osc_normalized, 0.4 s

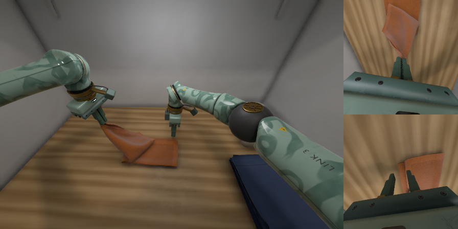R 601 -8 844, -12 6 -99, -99 0 12, 32. L 528 263 989, 14 -1 -99, -93 35 -13, 3. Base. Head 0 40. Camera 182 0 1310, 76 0 -65, 0 -100 0

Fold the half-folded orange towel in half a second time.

[0.003, -0.015, -0.029, -0.001, 0.015, -0.126, 0.42, 0.000, 0.000, 0.000, 0.000, 0.000, 0.000, 1.00, 0.000, 0.000, 0.000, 0.000, 0.000]
